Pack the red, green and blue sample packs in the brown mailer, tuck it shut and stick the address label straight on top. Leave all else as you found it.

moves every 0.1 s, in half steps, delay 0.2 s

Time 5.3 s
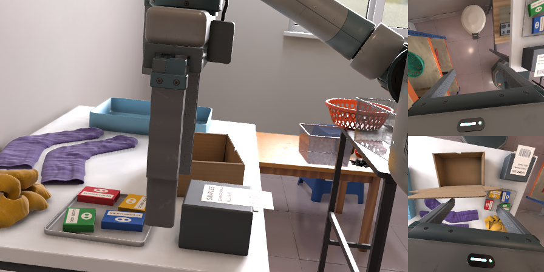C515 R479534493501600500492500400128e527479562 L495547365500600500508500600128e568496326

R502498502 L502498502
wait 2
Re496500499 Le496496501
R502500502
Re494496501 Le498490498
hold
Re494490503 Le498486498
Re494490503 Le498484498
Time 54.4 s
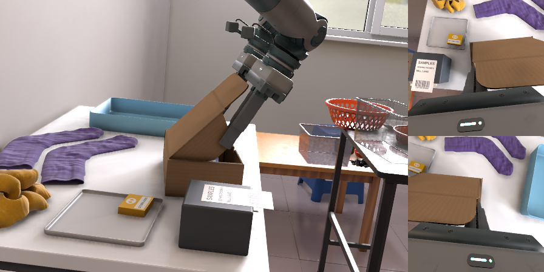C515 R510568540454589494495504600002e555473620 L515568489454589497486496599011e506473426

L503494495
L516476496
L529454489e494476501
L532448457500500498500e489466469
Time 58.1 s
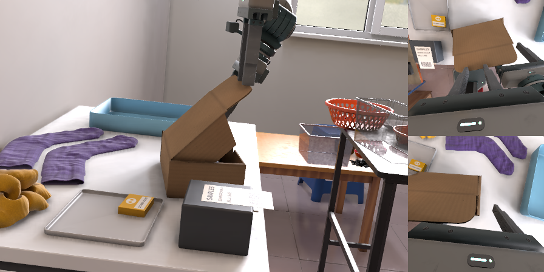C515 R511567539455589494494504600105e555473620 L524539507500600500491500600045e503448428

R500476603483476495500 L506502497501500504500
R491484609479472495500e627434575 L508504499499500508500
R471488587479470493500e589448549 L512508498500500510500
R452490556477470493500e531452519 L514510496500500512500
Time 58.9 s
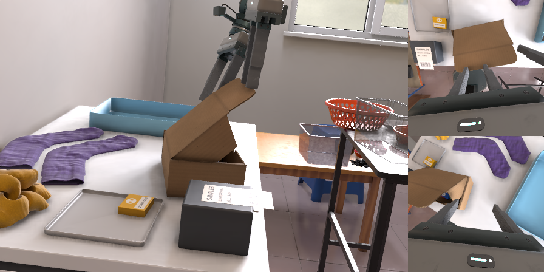C515 R505559561466587464468525591105e575452636 L527541507491600500491499600045e504447432

R415502446481472495500e433558458 L516516498499500518500
R424502425477470495500 L516518498499500518500
R442506400475468496500 L516520498499500520500
R465508378477470495500 L514520498499500520500
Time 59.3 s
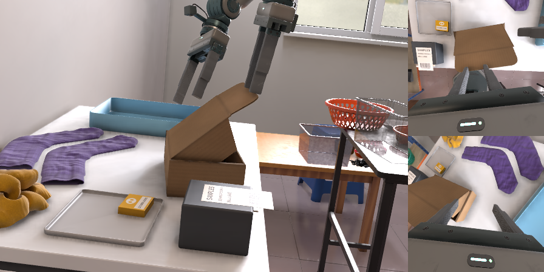C515 R490560555476584451456535582105e563459629 L529543507481598499490500599045e505448439

R487512366479472495500 L514518498499500518500
R503514364481474495500 L512514498498500514500
R511516365481476497500 L508510499498500512500e509502533
R511516365481476497500 L506508499499500508500
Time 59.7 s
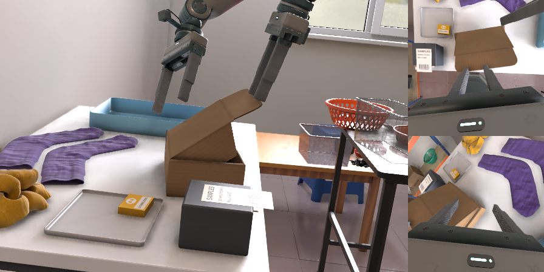C515 R484562535488577437444547568105e552470619 L531546507470595498490499599045e506451446

R513516364483476497500
R516518370483478497500
R522520383485480496500
R529524414490486498500
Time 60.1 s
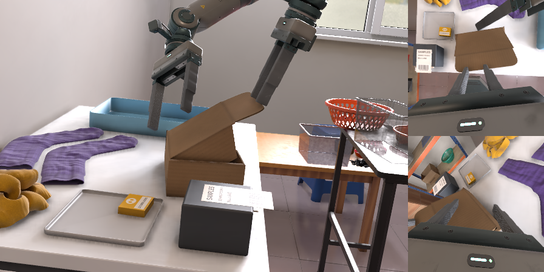C515 R486565512500570428437556554105e544480607 L532548508465594497490500599045e507450449

R537526450494492499500e492532473
R535522478 L500502498499500506500
R525514494 L500510498498500514500e507520519
L500520500499500522500e512548526
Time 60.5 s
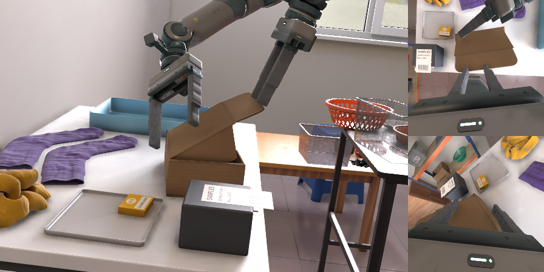C515 R491569499507565424434560545105e542486601 L532548508466594497490499599045e507451449

R502500500 L500528500498500525500e514562528
L502534498499500522500e518570526
L500538498499500516500e516574512
L500544498500500510500e512572498
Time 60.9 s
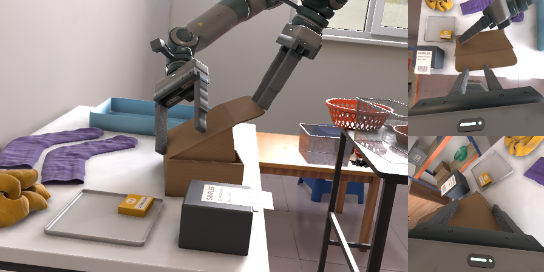C515 R493570499507565424433559545105e543486601 L533551508455589496490499599045e510459455

L495546497
L491548495
L485546496
L481546495
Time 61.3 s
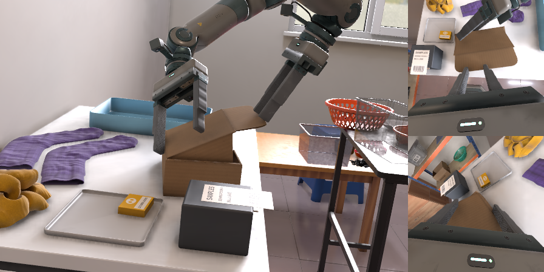C515 R492570499506565424433559545106e543486601 L534557508451587496490499600045e512469455

L477546495e507550477
L473540494500498500500e502550463
L471532494501498494500
L469520495502500486500
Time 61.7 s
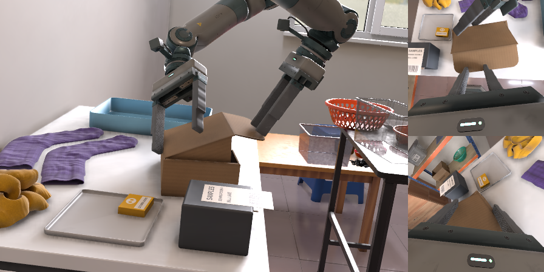C515 R492570499506565424432558545106e543486601 L532565508451587496490499600045e513476452

L465508493501500480500
L461502494500500476500
L459500494503498477500
L465500493501498482500
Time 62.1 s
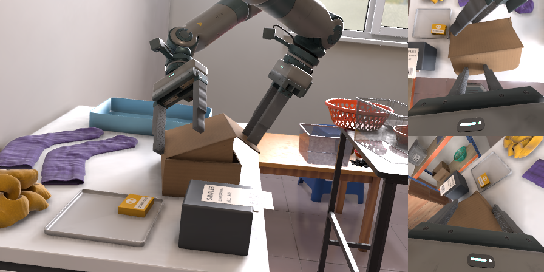C515 R492570499506565424432559545106e543486601 L528568507460591497491500600045e510476444

L477500495
hold
hold
hold
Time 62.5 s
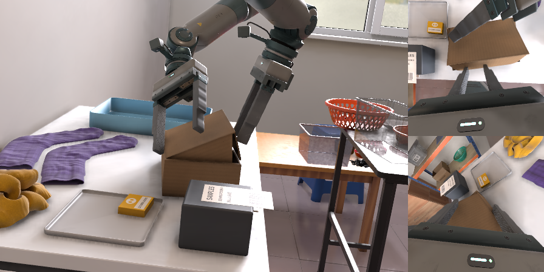C515 R492570499506565424433559545106e543486602 L524568507470595497491500600045e509475438

R512502496504496499500 L491504495
R512504496507492505500 L489508496
R514504496511490508500 L489516496
R516506496511488508500 L489520496
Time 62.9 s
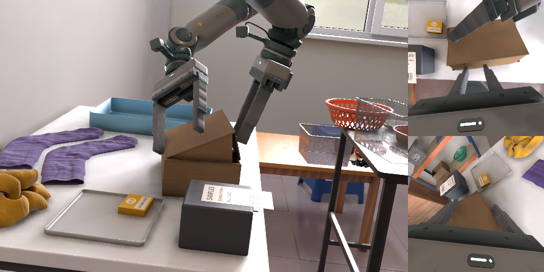C515 R492571499506566425431557545106e542486601 L524569507470595497491500600045e509475438

R516506498513490508500 L491522495
R518506497513490506500 L493518497
R518506497515490506500 L493514497
R518508497515490506500 L495508497e500502502
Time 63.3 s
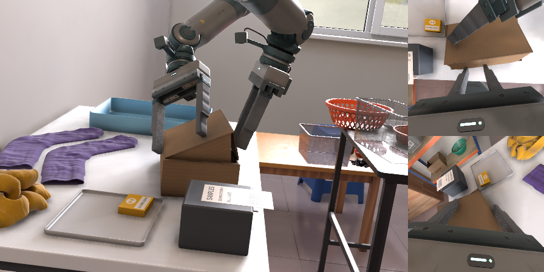C515 R493571499505571430424549544106e540482600 L524572507470595497491500600045e509477438

R518512499517490505500 L500506498e500500502
R518512499517490505500 L508500499e501500506
R518514499519490507500 L526492500e504504512
R518514497521490507500 L546482499502498502500e504504512
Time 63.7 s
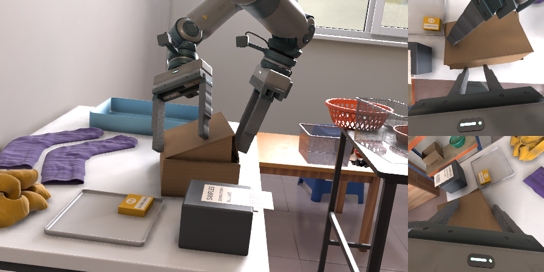C515 R493572498506576436420542543106e537478599 L525573507470595497490500600045e510478439

R518514497526488508500 L558480483512494500500e500510484
R516514496528488508500 L557484463522490499500
R512514496532488509500 L545494436532484497500
R509514495534488509500e450444437 L530498422540482496500
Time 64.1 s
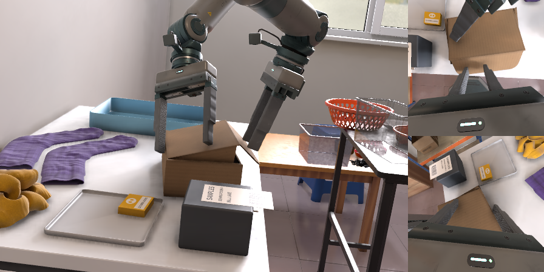C515 R495574498505583444416534543105e533473596 L532571506469595500488497599045e510479440

R508512497535490507500e448446429 L522502418544480495500e519564321
R508512497533492507500 L520502418546478495500e538574302
R506510499531494505500 L518502418544478495500e566588289
R506508499525494504500e476488449 L517502416544478497500e583572289
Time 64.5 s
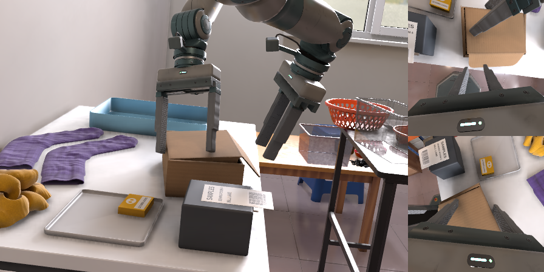C515 R496576498504592461412522542105e526464587 L537571494470594518478475594045e510485419

R504508499521496503500e487506466 L517502416544478497500e601560290
R504508499515498504500e495516481 L515502417544478497500e624546293
R504510501 L513500417544478497500
R504506501 L513500417544478497500e651514311
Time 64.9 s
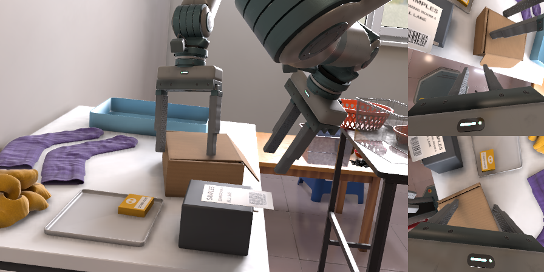C515 R496576498503597475410514542105e521460578 L540572479468586540464450579045e529501376

R500486500 L515498417544478497500e665502323
R496462501500500502500 L515498417544480497500e679494339
R494438499 L515496417544480497500e682480358
R496428501 L513498417542480499500e668470385
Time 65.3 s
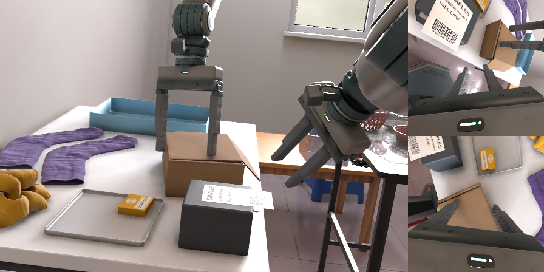C515 R496575497503597476410513542105e521459578 L542572465463574556453433558045e556503345

R500446502 L512498433534484499500
L510500450526488500500
L507498467520492499500
L506500473516492500500
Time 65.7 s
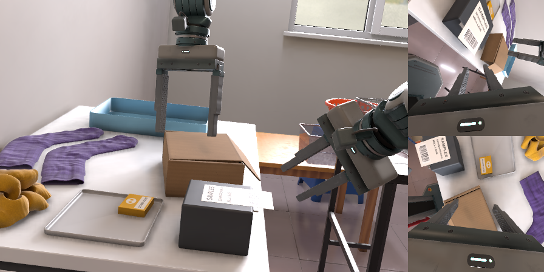C515 R496565497502597476410512542105e521453579 L544571453458563566448424540045e577499332

L506498475516492500500e570498481
L506498475516492500500e587506485
L500500476518492499500e602516490
L495502479518490499500e603524498
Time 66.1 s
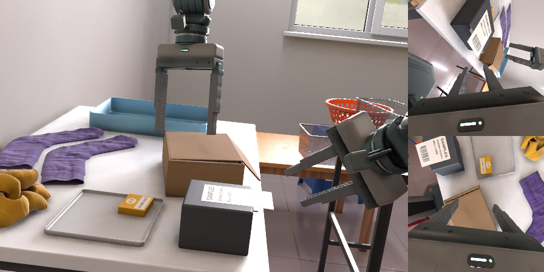C515 R495565497502597476410512542105e521453579 L545571447455555570446421528045e592496326

L489504481520490499500e600532507
L485504482520490499500e597534513
L478506487520488499500e589540523
L471508494520488499500e574548533
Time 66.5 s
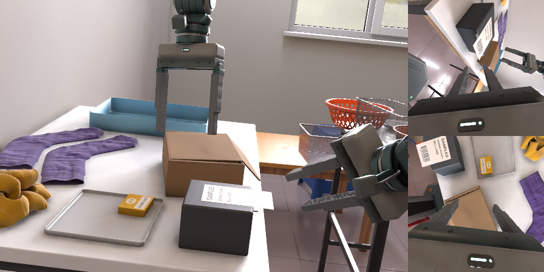C515 R496565497502597476410512542105e521453580 L544572444452547574444419516045e609501327

R502498502 L476506500516490500500e551542529
L484502502510494500500e525526518
hold
hold
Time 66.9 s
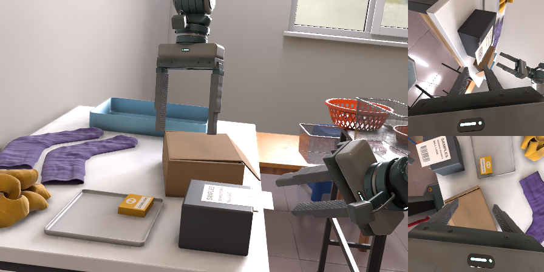C515 R496565497502597476410512542105e521453579 L540573443448540575443418505045e619507331

hold
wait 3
R503498504
L503498504
hold
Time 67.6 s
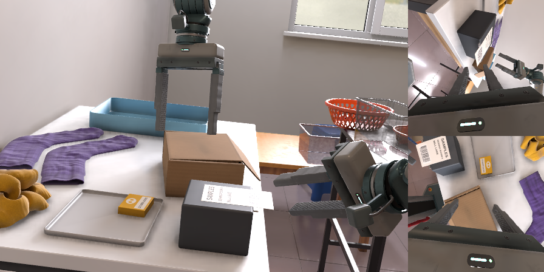C515 R496565497502597476410512542105e521453579 L539573443448540575443418504045e619507331

hold
hold
R501500504496502499500 L512496512490504502500
R499500504493504497500 L524494525480508503500e447484486
R499500504489506496500 L528494540468512505500e422486490
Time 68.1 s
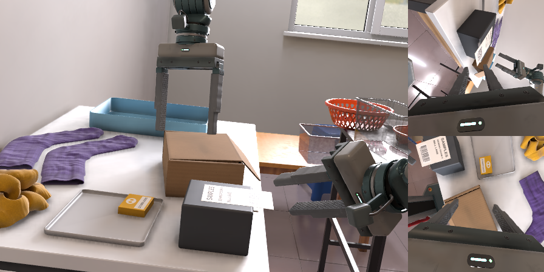C515 R496565498502597476410512542105e521453580 L539573443448540575443418504045e618507331

R496500503485508494500 L529498554460514506500e414506505
R494498503483508495500 L522504565457516507500e407528525
R494498503481510493500 L519508572455518507500e406548545
R496498503481510493500 L514510577455520507500
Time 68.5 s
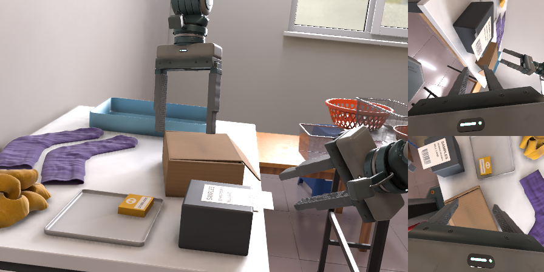C515 R495565498504595470412518544105e523456584 L543573450451552570447419522045e605508331

R494498503479510493500 L510510577455520507500
R494500503479510493500 L508512578455520507500
R494498503479510493500 L508510576453518507500
R494498503478510491500 L508510576453518507500e420584626
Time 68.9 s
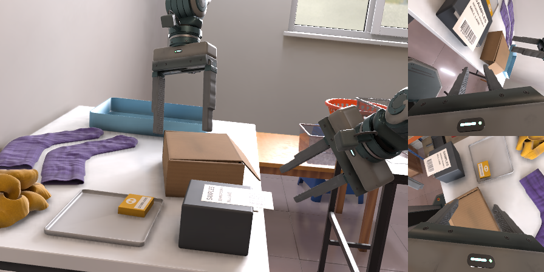C515 R494565498506591459416527547105e527462590 L545575463455567560454426548045e591519343

R494498503478510491500 L507510574453518507500e420578638
R494498503478510491500 L505510572455516507500e424570647
R494498503481510493500 L505508572455516507500e429562657
R494498503481510493500 L505506572455516507500e436552662
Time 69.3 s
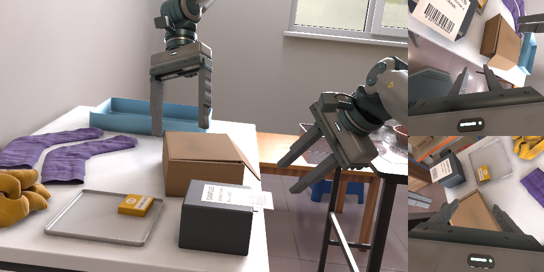C515 R492565499508585448420537548105e531468595 L545577475458579544463440571045e578533365

R494498503481510493500 L505506572455518507500e441540665
R494498501479510493500 L503506572455518507500e445528666
R494500501479510493500 L503506572455516507500e451518664
R498506500481510493500 L501510573455516507500e458506660
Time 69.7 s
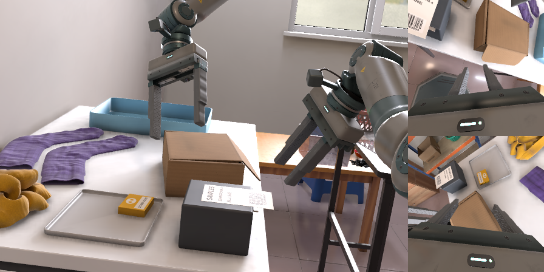C515 R491565499509578438425546547105e535475598 L546578488459587527473460588045e568541392

R504512499483510493500 L495516572455516509500e465498651
R508520499485508494500 L486530563460516506500e471492626
R512522498487508496500 L478544554468512505500e477490599
R512522496489506496500 L470550541476510504500
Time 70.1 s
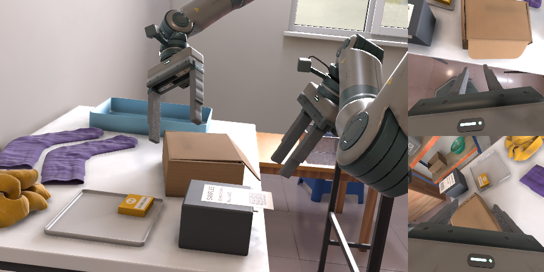C515 R490566499509571430430554546105e539480600 L545580499457590509482481597045e562542412

R509516495491504497500 L473548533482506503500
R507510495 L481532519490504502500
L491514507496502501500
hold
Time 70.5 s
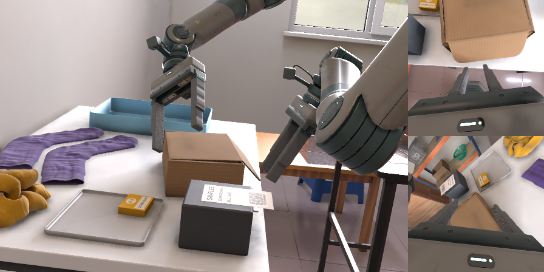C515 R492571499508565425433560544105e543488601 L540589508455589496489499599045e559540428

R502498498500502500500 L502498498
hold
hold
hold
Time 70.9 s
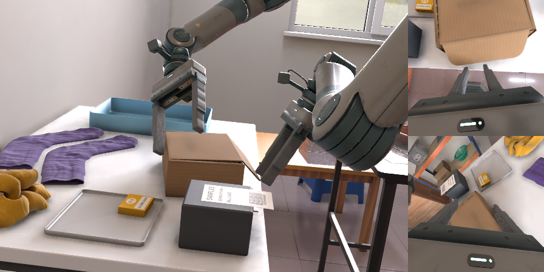C515 R492571499508565424433560544105e543488601 L539590508455589495490500599045e559540428

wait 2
R501498494 L501500496
hold
R501498494
L502498498
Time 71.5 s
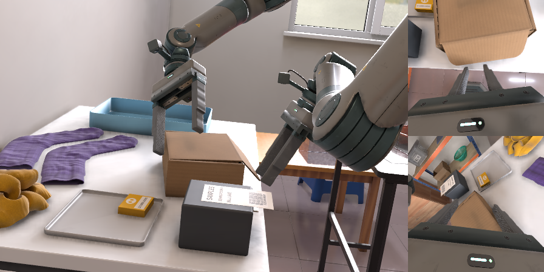C515 R492571499507565424433560545105e543488601 L539590508455589496490500599045e559540428

hold
hold
L489498496
L479496495
L473488494501500496500
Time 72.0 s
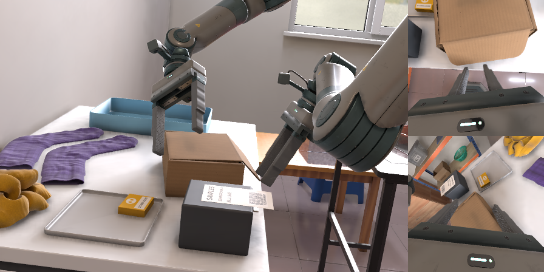C515 R492571499507565424433560545105e543488601 L539590508455589496490500599045e559540428

L475480496501500492500
L481470497502500490500
L485466496500500488500
L489464496502500488500e476484500
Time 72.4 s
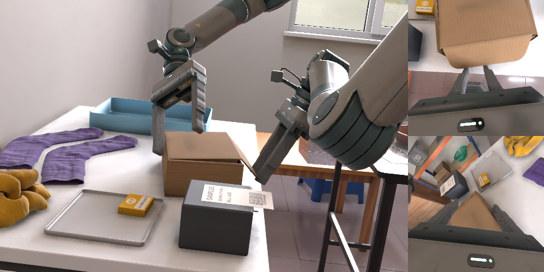C515 R492571499507565424433560545105e543488601 L536589508457590496490499599045e557539427

L491462495500500488500
L491464497502500488500
L491466497500500488500
L494476499501500492500
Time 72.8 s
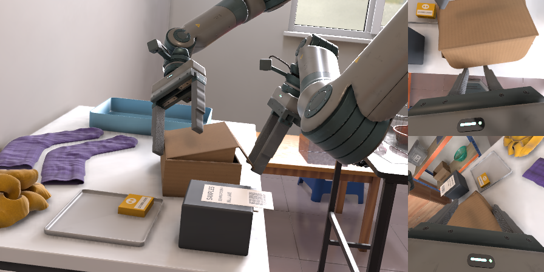C515 R492571499507565424433560545105e543488601 L533583507463593497490499599045e553537427

L498486498
hold
hold
hold
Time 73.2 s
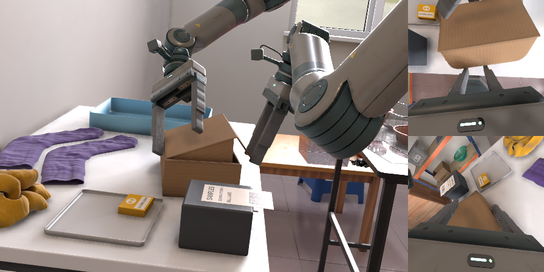C515 R492571499507565424433560545105e543488601 L532579507469595497490500599045e551535427

L495490497500500498500
L491482497
L485474496501500496500
L483474497501500494500
L479476495502500490500
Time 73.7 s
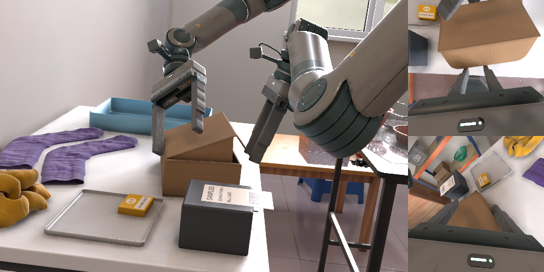C515 R492571499507565424433560545105e543488601 L531577507470595497490500599045e550535427

L477480495502500488500
L475486496502500488500
L473490496500498488500
L473496494500498490500
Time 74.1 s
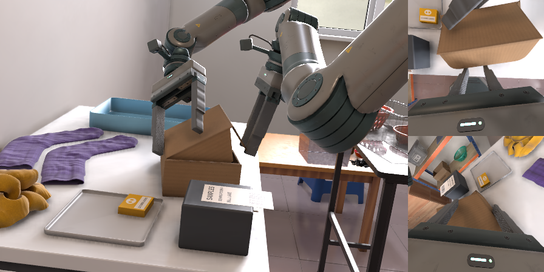C515 R492571499507565424433560545105e543488601 L528574507476597498490499600045e548533427

L473498494501498492500
L479498495501500496500
hold
hold
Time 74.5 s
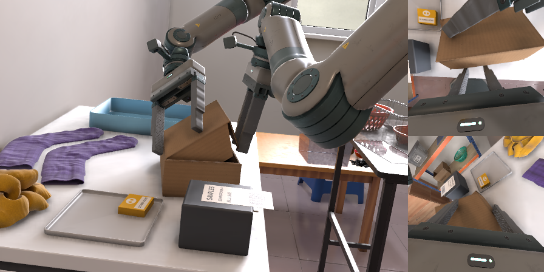C515 R491570499507564424434560544105e543488601 L524574506482598499489500599045e546532427

hold
hold
R508504499505494505500
R508504499509490509500 L495496497
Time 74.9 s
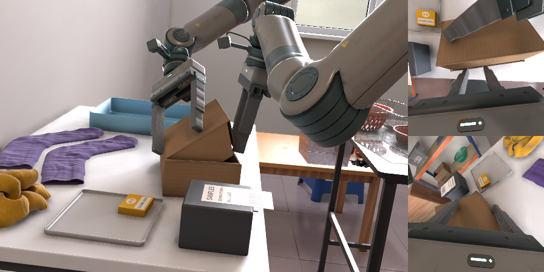C515 R491570499507564424434560545105e543488601 L523574506483599499490499599045e546531427

R510508496512488512500
R514512496514488514500
R516516498516488514500 L497496496499500504500
R516516500516488514500 L502496498499500506500
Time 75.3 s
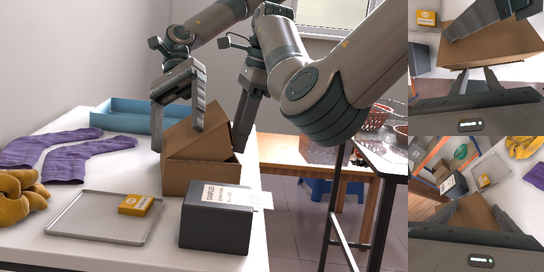C515 R491570498507568427429555544105e541486600 L522574506483599499490499599045e546531427

R512514500516488514500 L504494497
R506506499516490512500 L508496499499500506500
R506506497516490510500 L510498498499500508500
R506504497516490510500 L514496500500500512500e500500500
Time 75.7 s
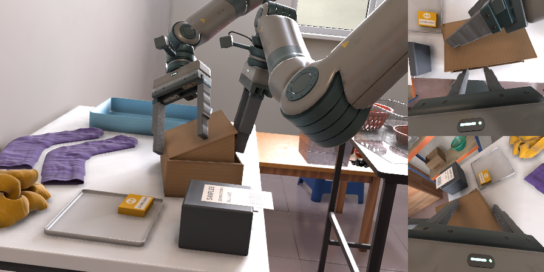C515 R494572498507574433423547543105e539482599 L523573506480598499490499599045e546532427

R508508497516490510500 L530490499498500514500
R508506497520490509500 L548482499500500514500
R510510496524490510500 L561480487508496511500
R508510497528488510500 L562482468518490509500
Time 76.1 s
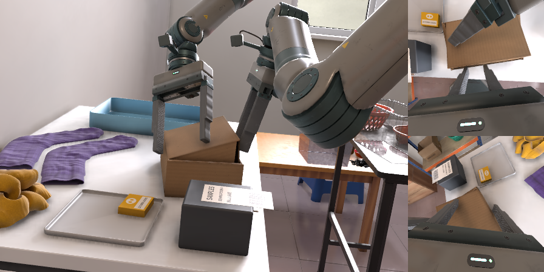C515 R494574498506580440418539543105e535477597 L527572507474596498489499599045e547532428

R509512495530488512500e452448449 L548492442529484504500
R507512495534488509500 L533500426536482500500
R507512495534490509500 L522504418542480498500e557522343
R505510495533490507500 L519504416544478497500e565512334
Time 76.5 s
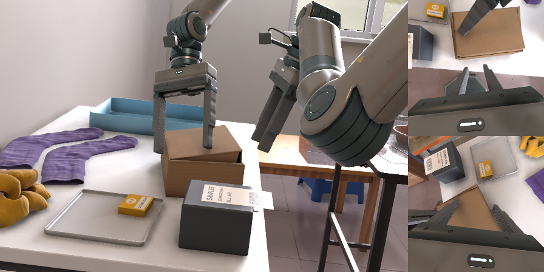C515 R495575498505589454413527543105e528469590 L536570500470595509482485597045e555538415

R506510497529494506500 L517502416546478495500
R506510497525494504500 L517502416544478495500
R504508499519498503500 L517502416544478495500
R504506499513498504500 L517502416544478497500
